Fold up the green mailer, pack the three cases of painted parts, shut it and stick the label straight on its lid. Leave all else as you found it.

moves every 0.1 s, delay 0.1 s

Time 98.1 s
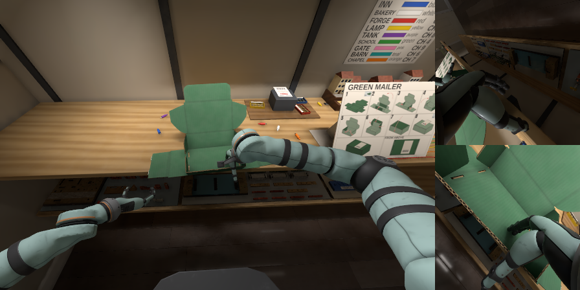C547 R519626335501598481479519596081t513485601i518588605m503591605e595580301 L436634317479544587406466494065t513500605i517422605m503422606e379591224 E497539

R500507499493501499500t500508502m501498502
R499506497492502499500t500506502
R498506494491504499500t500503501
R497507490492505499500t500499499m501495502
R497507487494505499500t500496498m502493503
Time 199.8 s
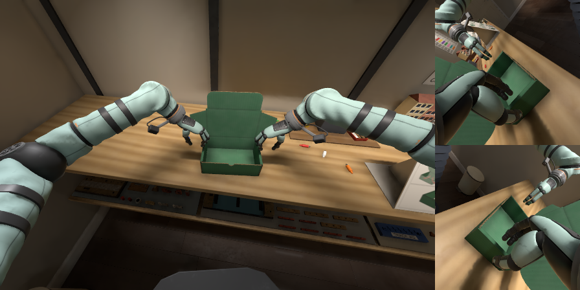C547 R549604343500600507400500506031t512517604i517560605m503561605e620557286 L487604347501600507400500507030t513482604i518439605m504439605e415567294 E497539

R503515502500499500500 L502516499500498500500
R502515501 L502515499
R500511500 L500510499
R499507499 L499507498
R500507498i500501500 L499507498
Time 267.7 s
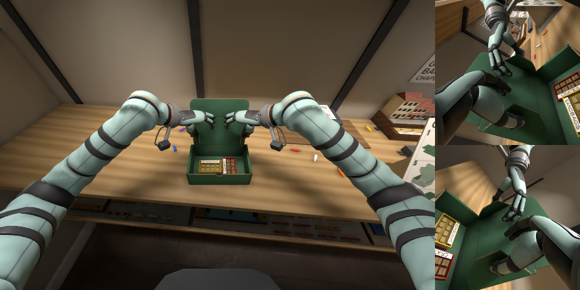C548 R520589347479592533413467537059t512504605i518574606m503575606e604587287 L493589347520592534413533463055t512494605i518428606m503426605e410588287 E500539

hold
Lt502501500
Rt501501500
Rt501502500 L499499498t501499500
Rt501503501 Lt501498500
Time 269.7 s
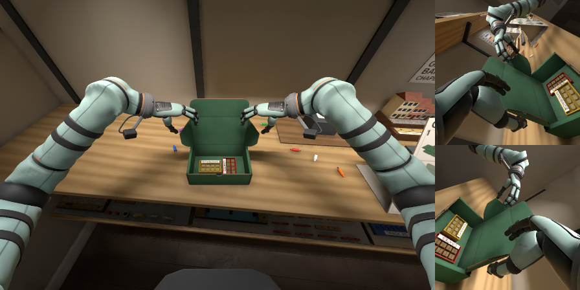C548 R535582345472593525408467523058t513503604i518574605m503573606e613581284 L478582345527593526409533476054t513493605i518427605m503426605e401582283 E500539

R521496500494505504500i500496500m500495500 L479496500494496496500t499498500i500505500m500505500
R514499501492507506500t500502500i500500499m500500499 L486499501491493494500m500505500
R508500502490509508500t500510500i500495499m500499499 L492500502490491492500t500499500i500501500m500501500
R505501503489510509500t500503500i500498500m500498500 L495501503489490491500t501487499i500507500m500503500
R504502503488510509500t500506500 L496502503488489491500t500499500i500501500
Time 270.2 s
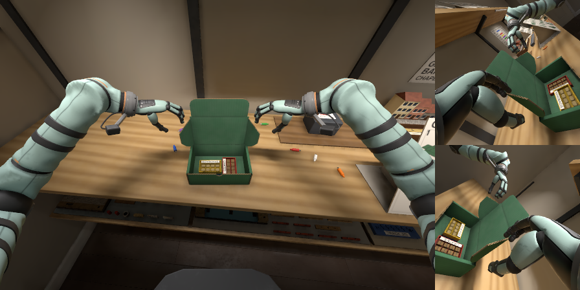C548 R543581346464592515416461538048t513508604i518567605m503570605e618580279 L470581345536592516417539461045t513489605i518432605m504431605e396581279 E500539

R503502503488511509500t500507500i500495500m500497500 L496502502488489491500t500494500i500505500m500504500
R503502502489511509500t501518498i500489499m500495499 L497502502489490491500t500505500i500498500m500501500
R503502502489510509500t500502500i500499500m500499500 L497502503489490490500t500504500
R504502503489510510500t499496500i500504500m500501500 L497502503488489490500e501508496
R504502503489511510500 L497502502488489491500
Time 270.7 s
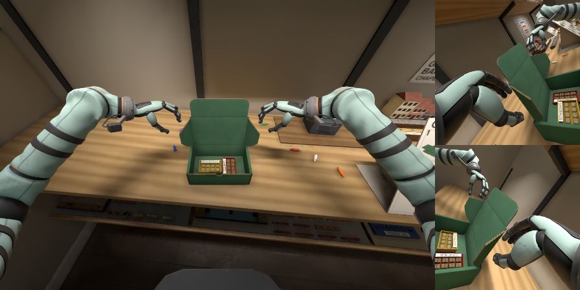C548 R544583347450587503433459562032t514519604i518561605m503565605e619582276 L468583347550586504434541437041t513487604i518434605m504433605e394583276 E500539

R503502502488511509500e500506496 L497502502489490491500
R503502502488511509500 L496502502489490491500
R503502502489511509500 L496502502489489491500
R503502502489510510500 L496503502489489491500
R504503502489510510500 L497502502488490491500
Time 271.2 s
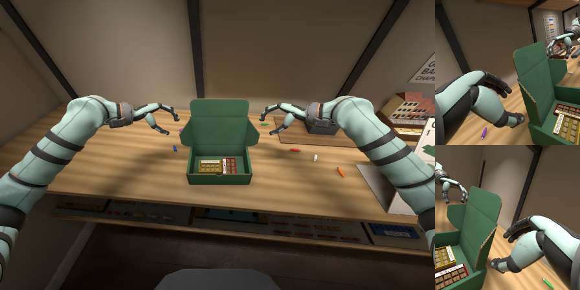C548 R546585349436576497455466583043t512511604i518567605m503567605e621584273 L467585349565576498456534417042t513488604i518433605m504433605e393586273 E500539

R504503502489511509500 L497502502488490490500
R503502501488511509500 L497503502489489491500
R503502501488510509500 L497502501489489491500
R503502502489510509500 L496502501488489491500
R503502502489511510500 L496503502488490491500
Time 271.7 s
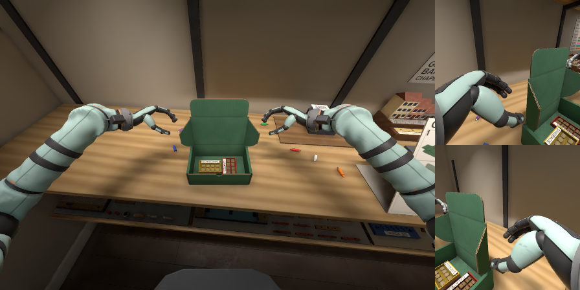C548 R547587351421561495480482596043t512511604i518567605m503567605e623585270 L465587350579561496482518403042t513488604i518433605m504433605e390587269 E500539

R502504501489510509500 L498504502489490491500
R500505501490509508500 L500505501490490491500
R497508501491508507500 L503508500492492493500
R492514500493506506500 L508514500494494495500
R491513499496504504500 L509513500496496497500
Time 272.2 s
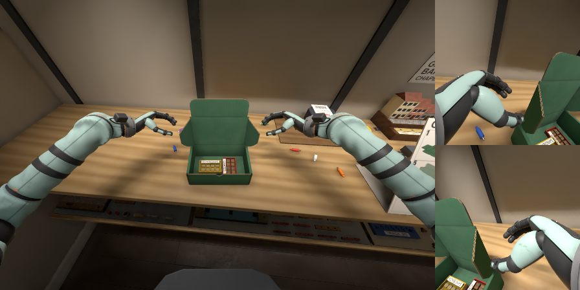C547 R546591352412548498498499600043t512511604i518567605m503567605e623587268 L467591352588548500499502400042t513488604i518433605m504433605e391589267 E500539

R495506499
R499500499 L501500499
L500499498500500500500
hold
hold
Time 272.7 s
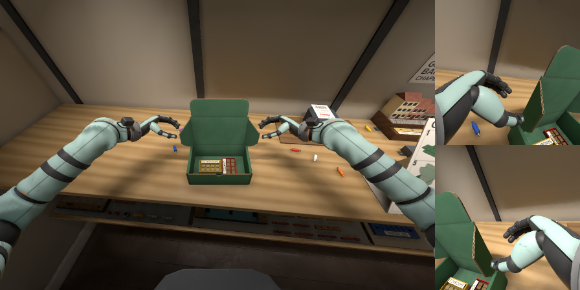C548 R545593352412547499499500600043t512511604i518567605m503567605e623588268 L468593352588547501501500400042t513488604i518433605m504433605e391590267 E500539

hold
L500498499
R500498498
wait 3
R490499499t500501500i500499500m500499500 L510498498t500499500i500501500m500501500
R480499499 L520498497500499500500
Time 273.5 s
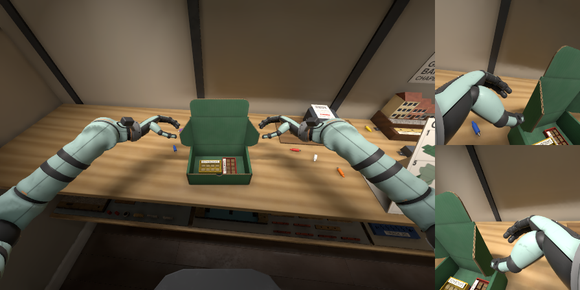C548 R544593352412547499499500600043t512511604i518567605m503567605e623588268 L468593352588547501501500400042t513488604i518433605m504433605e391590267 E500539

R475498498500499500500 L525498496
R473498496 L527499495
R473498496 L526498496
R475498498 L525498497
R476498498t501501500 L524498498
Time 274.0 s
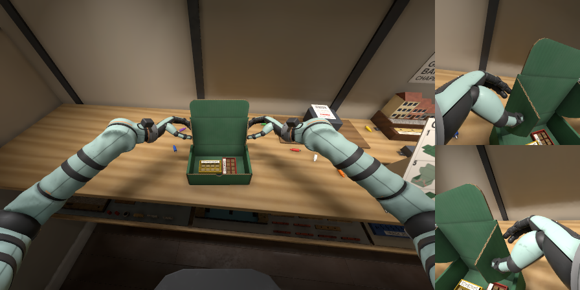C548 R531593351412547498498500600041t512512604i518566605m503566605e618590273 L482593350588547501502500400040t512487604i518434605m504434605e396593272 E500539

R477498499t501503500i500498500m500498500 L523498499t501497500i500503500m500503500
R486499500t501500500i500495500m500495500 L514499501t501500500i500505500m500505500
R495499501 L505499502i500503500m500505500
R498498502i500496500m500495500 L501498502500500499500i500499500m500505500
R499498502i500496500m500495500 L501499502m500505500
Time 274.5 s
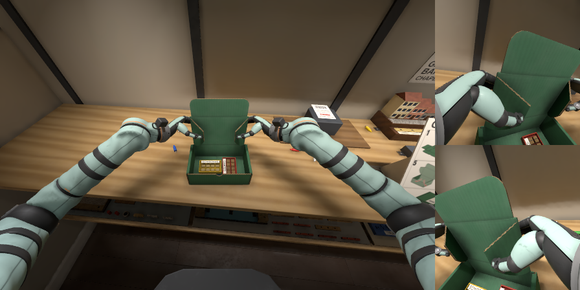C548 R523593352412547498498500600037t512512604i518562605m503562605e612592277 L490593351588547501501500400037t512487604i518438605m504438605e402595276 E500539

R499499502i500496500 L501499502m500505500
R499499503500501501500i500496500m500495500 L501498502t501492499i500506499m500501499
R499499503i500496500m500495500 L501498502t501491499i500507499
R499499502i500496500m500495500 L501499502500500499500t501490499i500508499
R499498502t501507500i500498500m500499500 L500499502t501492499i500505499m500503499
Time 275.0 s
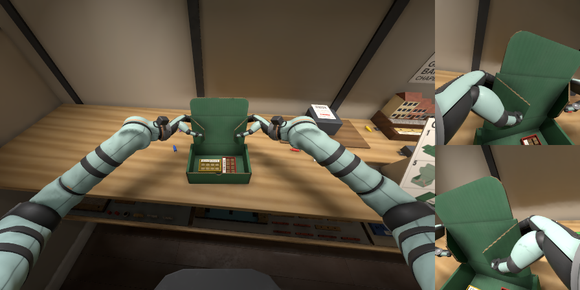C548 R522593354411546499499500600033t512511604i518556605m503555605e611592278 L490593353589546501501500400029t513483604i518441605m504441605e403595277 E500539

R499498501t501518498i500493498m500498499 L500499501t501492499i500506499m500504500
R499499497502499501500t502528494i500488496m500495498 L500499498502500500500t500492499i500506499m500504500
R500499493504498501500t502526493i499486495m500493497 L501499493504501500500t500492499i500507499m500504500e501507495
R500498491505497500500t502521493i499482493m500489496 L501498491505502500500t500491498i500507498m500504499e500508494
R500498490505497500500t501512496i499484494m500491498 L500498491505503500500t500490498i500508498m500505499
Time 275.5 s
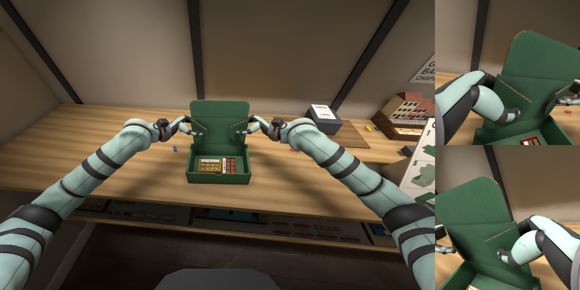C548 R522593353411545499497497600005t513532601i517548603m503550603e611593277 L491593352589546502500504400019t513477603i518446604m504445605e404596276 E500539

R500500490505497500500t500504500i500489497m500495500 L500501490505503500500t501490498i499508498m500505499
R500502489506497500500t500506499 L500502489506503500500t500495499i499505499m500503500
R500503488507497500500t500509497i500489496m501496499 L500503488507503500500t500496499i500505499m500503500
R499505488507497500500t500513495i499488495m501495498 L500503488507504499500t500494498i500506498m500503499
R499506490506497500500t500516494i499487495m500494498 L500505489506504500500t500492498i500508498m500504499
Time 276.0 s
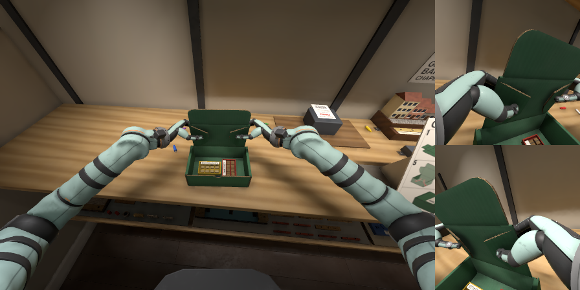C547 R522594347411545499491485598004t514529603i518545603m504546604e613595274 L491594347589546502495515401009t513471603i518450604m504449604e402599272 E500539

R499508491506497500500t500519492i499487494 L500506490506503500500t500489496i499509497m500505498
R499509491506496500500 L500507490506503500500m500506498
R499509492505497500500t500522491i497488494m501492497 L501508491505503500500t500488495i499511496m500508497
R499507496503498499500i495490495m501491496 L501506496503502500500t501486495
Lt502485494m500509497
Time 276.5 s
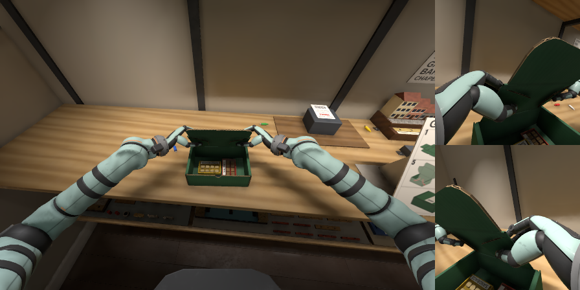C547 R522597343411545499486473595004t514527604i519542603m504546604e615598270 L491597343589545502489527404004t512470602i517455603m503450604e400602268 E500539

Lt503483493
Lt503481492i500509496m501509496
hold
hold
hold
R499504502498500500500t500518493i500493497m500492496 L501503500498500500500t502486494i500507497m500507497
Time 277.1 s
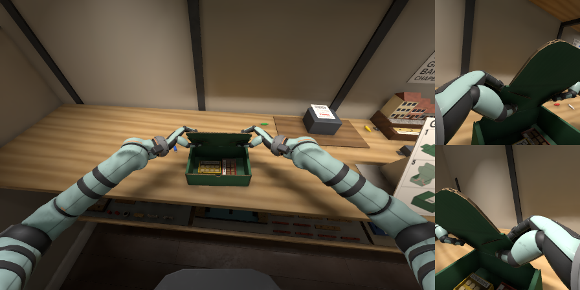C547 R522597343411546499486473595004t513527604i517542603m504546604e615598270 L491597343589545502489527404004t512470603i517455603m504451604e400602268 E500539

R500505502497501500500t500506498i500497499m500497499 L500504501497500500500t501495498i500502499m500503499
R500505503497501500500t500499500i500501500m500501500 L500504502497499501500t500501500i500499500m499500500
R500505504497501500500i500502500m500501500 L500504503497499501500t500501500m500499500
R500503503497501500500t500499500i500503500m500502500 L500503503497499500500t500501500i500498500m500498500
R501501501497502500500t500499500i500503500m500503500 L499501501497499500500t500502500i500498500m500497500
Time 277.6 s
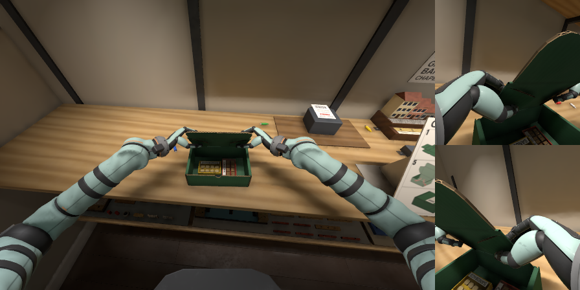C548 R522599344411545499487477596008t513524604i517543603m504547604e615598269 L490599343589545502490523403008t512472603i517453603m504449604e400602267 E500539

R504498499497502500500t500496500i500508501m500508500 L495497499497498500500t500505500i500493501m500494500
R508495499497502500500t500490500i500517502m500514500 L492494499496498500500t500513500i500484501m500488500
R509493500496502500500t500483500i500524501m500521500 L491494500496498500500t501518501i500479501m499485500
R511494501496502500500t500483499i500524499m500515500 L489494501497498500500t501518501i499480500m499487501
R519495501497501500500t500486499i500511500m500508500e509491496 L481495501497499500500t502514500i500491500m499494501
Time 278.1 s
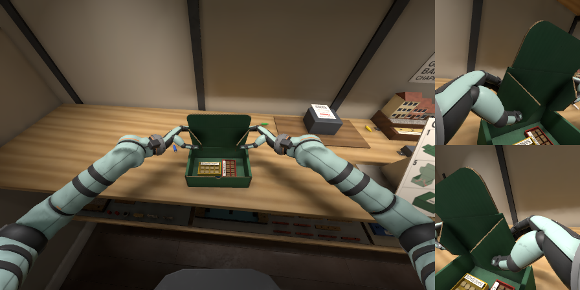C548 R526598344411545499491484598040t513512604i517564605m504565605e616596269 L487598344589546502493517402039t512487604i518434605m504435605e399600267 E500539

R527496501498501500500t500497499i500501500m500501500 L473496501498499500500i500500501
R530496501t500504501i500496501 L469496501498499500500t500498500i501504501
R529496501499501500500t500507501 L471496501t499494501
R518497501 L482498500t499493501i500502500
R505498500499500500500 L494499500
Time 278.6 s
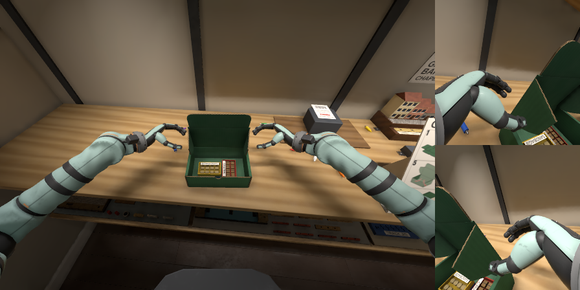C547 R540596346411545499493487599048t513508604i517569605m504569605e623591264 L473596345589546501495513401049t513493604i518431606m503432605e390593263 E500539

R500499500t500502500
hold
R501496498500500499500t500497500i501503500m500504500 L501499499499499500500t500503500i500496500m500496500
R510483493497502493500t500491500i501509500m500509500 L501500500492498498500t500509500i500491500m500491500
R518471489495504487500t500485500i500514500m500514500 L500502503485498497500t500515500i500485500m500486500
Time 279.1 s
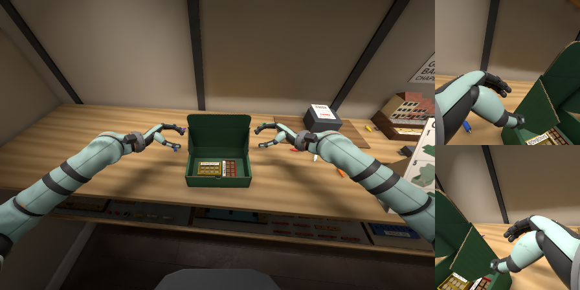C548 R543594345413549499493490599051t513508605i518572605m504572605e627585264 L472597345590544500496508400051t512492605i518428606m503428605e389592263 E500539

R520467488494504485500t500482499i500514500m500517500 L500504504482497497500t500518499i500486500m500483500
R517469489495502485500i500510499m500513500 L500504504482497497500i500490499m500487499
R511474492499498487500i500507499 L500504504482497497500t500507498i500493498
R504480495502493489500i500504499 L500503504482497496500m500497500
R498485497505489490500 L501503504482497496500
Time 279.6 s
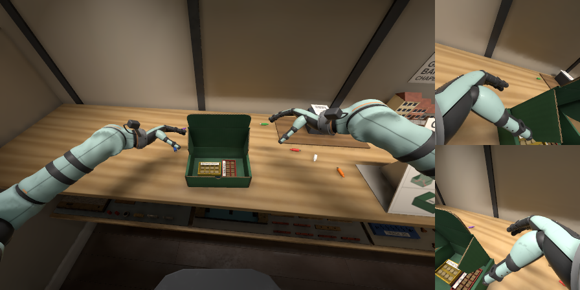C547 R550581341427568498493496600081t513490604i518588605m504589605e633567264 L473599348592537492501477403080t513509603i518415606m503411605e390588268 E500539

R495488499507486492500 L501504504482497497500
R493490500507485493500 L500504503482497497500
R493490500508485492500 L500503503482497497500
R493490499508485492500 L500503503482497497500
R493490499507485492500 L501503503482497496500
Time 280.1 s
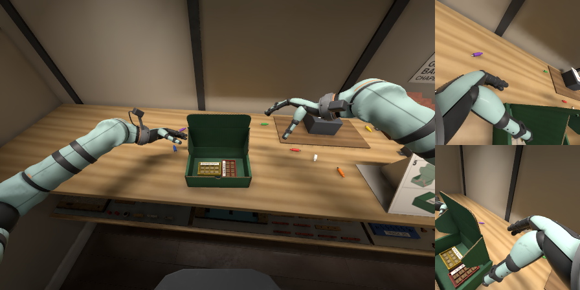C548 R548576341440580490466486593081t513490603i518589604m504589605e630565269 L473601350595526486503445417080t512510603i518414605m503411606e391583273 E500539

R493490499507485492500 L501504504482497496500
R493490499508485493500 L500504504482497497500
R493490499508485493500 L500504503482497497500
R493490499507485492500 L501503503482497497500
R492491499507485492500 L501504503482497497500
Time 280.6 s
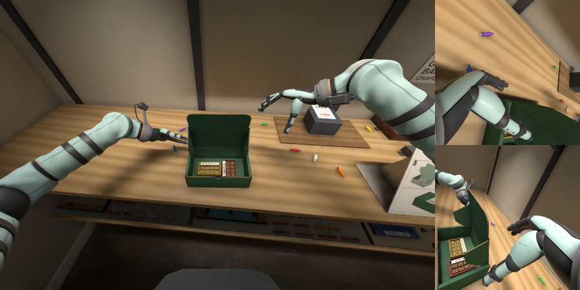C548 R545571340456589487438481576081t513490603i518589604m504589605e625564277 L474604352598513484502419441080t512510603i518414605m503411606e395581278 E500539

R492491499507485493500 L501503503483497497500i500497499
R493490499507485492500 L506503502485497497500
R493490499508485492500 L513502500488498498500
R493491498508485492500 L520500499492499499500
R493491498507485493500 L526499498495499500500
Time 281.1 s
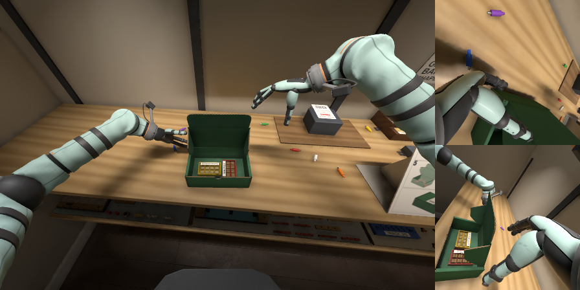C548 R541567341474596490417483552081t513490603i518589604m504589605e618561285 L478606354599504486499406466080t512510603i518413605m503411606e400580283 E500539

R494490498507485493500 L529499498497499500500
R493490498508485492500 L529499498498499500500
R493490498508485492500 L518498498
R492491498507486492500
R490491498507487493500 L500499498
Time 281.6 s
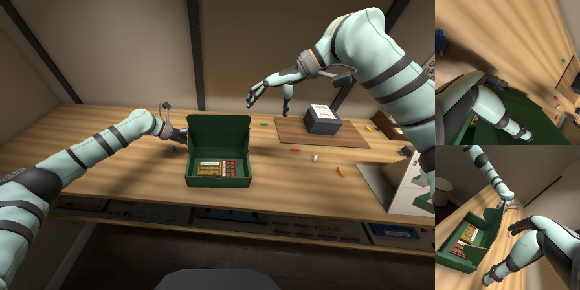C548 R538563340490599499403490524081t513490603i518589604m504589605e611556291 L490606354599503488499404471080t512510603i518413605m503411606e406580288 E500539

R486492498507487494500
R479494498505490495500
R470497498503493496500
R461500499
R455501499501499500500
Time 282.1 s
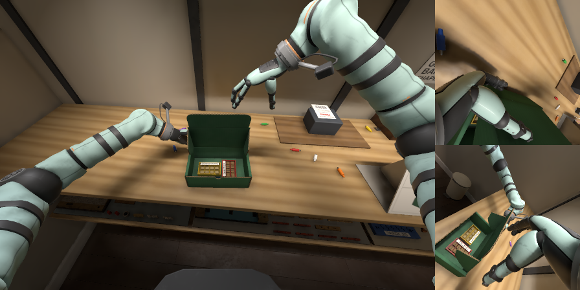C548 R527561340499600506400499505081t513490603i518589604m504589605e601552298 L490606354599503488499404471080t512510603i518413605m503411606e406580288 E500539

R456504499e468505514
R462507500e471508511
R473514501e479511507
R484517502e486514504
R494512502
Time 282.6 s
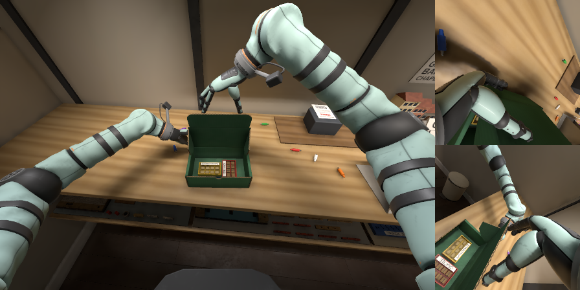C548 R507567341499600507400499504081t513490603i518589604m504589605e585555305 L490606353599503488499404471080t512510603i518413605m503411606e407580288 E500539

R499503500 L501498499
hold
hold
hold
hold
R501504487 L501499497504501500500t500499501i500499500m500501500
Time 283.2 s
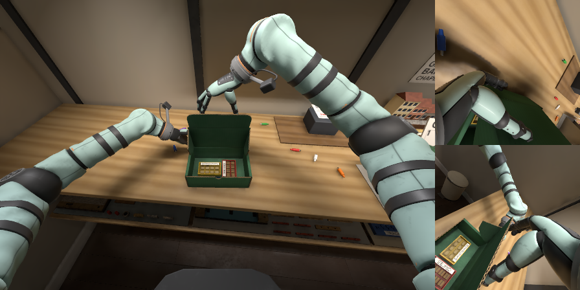C548 R506568342499600507400498504081t513490603i518589604m504589605e585556305 L490606354599503488499404471080t512510603i518413605m503411606e406580288 E500539

R501510476 L501499495508502500500
R501512471 L501499494509502500500
R500511472500499501500 L500499494510502501500t500498501i500501501m500502500
R500512476 L500500494511502501500
R501513481 L500500494512502501500
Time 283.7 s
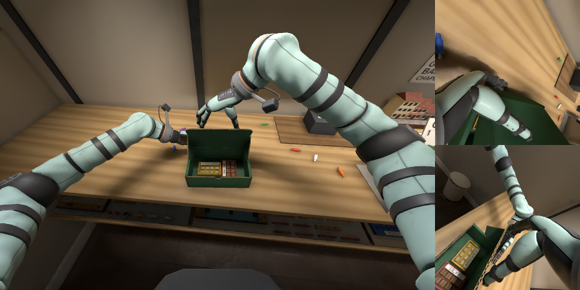C548 R506574329498600508400497504081t512490603i518589604m504589605e592562302 L490607352599506485499410456080t512509604i518412605m503412605e404582285 E500539

R500513483t501499500 L501501494512502501500
R500513484499499500500 L501501495512503500500t500498501i500501500m500502500
R501514484 L501501495513502500500t500495501m500501500
R501514485500499501500 L501501495513502501500t500488502i500504501m500503500
R500514486 L500501495512502501500t500499500i500497499m501500500
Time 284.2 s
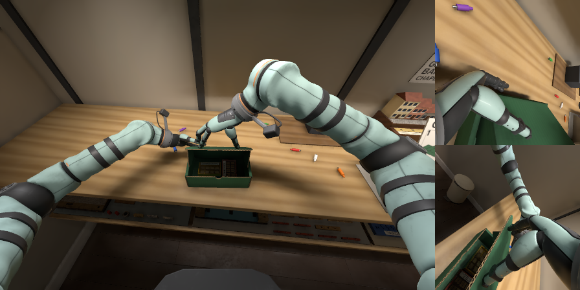C548 R506581322498600507400497503081t513489603i518589604m504589605e594566300 L490608349598511483498421438078t512507604i517418606m503414605e402585282 E500539

R500515486500499500500 L500501496512501501500t500494501i500499500m500503500
R500515487t501501500 L501502496512501501500t500504499i500495498m500502500
R501515488 L501502496511501501500t500502500i500498499m500503500e502512493
R501515489500499500500 L501502497510501500500t500503499
R500515489 L501501497510501500500t500500499m500503500
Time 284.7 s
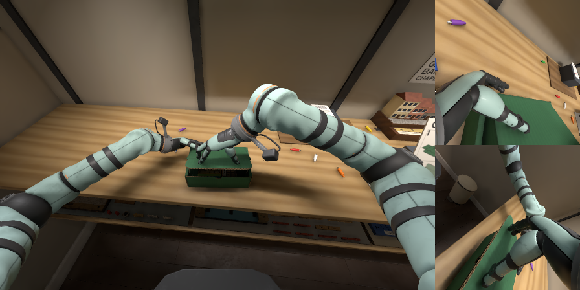C548 R506591314497600507400497502081t513489603i518589604m504589605e597574297 L490610348597518484498439421072t512503605i517419607m503417605e401591277 E500539

R500516490e500516495 L500501497510501501500
R500518490500499499500e500517494 L500502497511501501500
R500519491e500516494 L501502497511500500500t500499500i501494499
R500518491 L501502497511500500500t500491501i500499500m500503500
R500517492502500500500t500501500 L501502497512501501500t500497500i500498499
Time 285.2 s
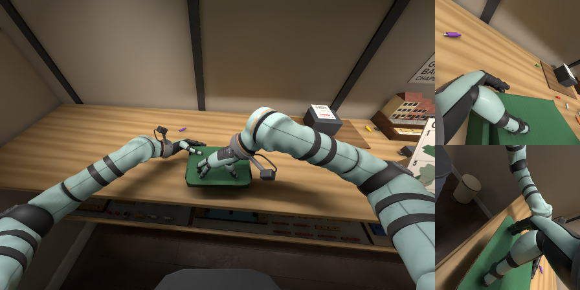C548 R506600310498600507400498500081t513489603i518589604m504589605e597580295 L490612347597521486497454411070t513502605i517420607m503420605e401595274 E500539

R501516493504500499500 L501502497512501501500i500501499
R501516494504500499500 L500503497512500500500i500503499
R500516494504499500500 L500502498512500500500t500497500i500498499m500502500
R500514494505497499500t500500501 L501501498508500500500t500486500i500503501m500506500
R500511495505495498500t500499500m500501500 Lt500475498i500511501m500509499
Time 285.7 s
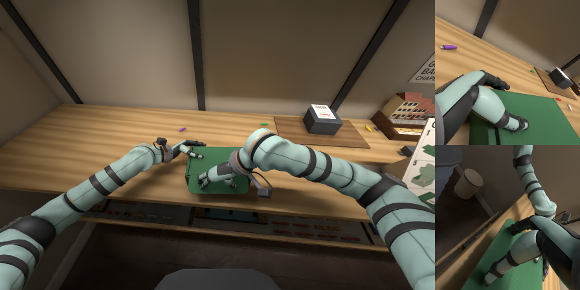C548 R506611307499599514400499499081t513490603i518589604m504589605e598588290 L490614346596526491497477403063t514497605i517420606m503423605e402601269 E500539

R501511495505495498500t500499500 Lt499476497i500513501
R501512496505495498500 L500500500t496510499i500499498m500495500
R501512500505496498500 Lt494520499m500493500
R500512503506498498500m502498502 Lt493525499m500492500
R500511505506500498500m502497502e497511494 Lt492519497m500497500
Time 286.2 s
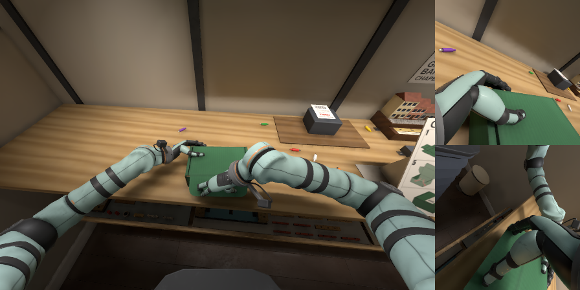C547 R506616306499597523400501491081t513490603i518589604m502592604e598592289 L490614347596525491497478403052t517490605i517426606m503425605e402601270 E500539

R500509505506500498500
R501505504504500499500m501496501 Lt494506498m500501500
R501503502 Lt495502499
Rm500495501 Lt495499500
R501502501500501498500 Lt495498500
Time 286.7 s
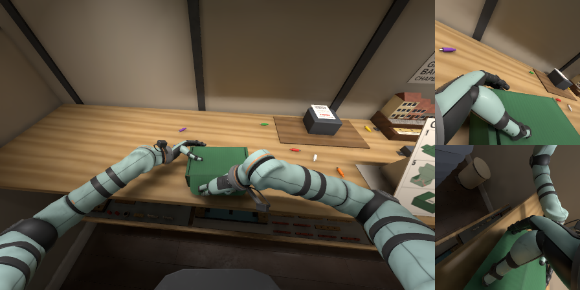C547 R506619308498595531400501491081t513489603i518589604m504592605e598596286 L490614347596525491497477403072t513507603i517422605m503422605e402601270 E500539

Lt495496500
R501501501m499494502 Lt495494500
Lt495493501
Lt495493501
Rm499493502 Lt495492500
Lt495491500
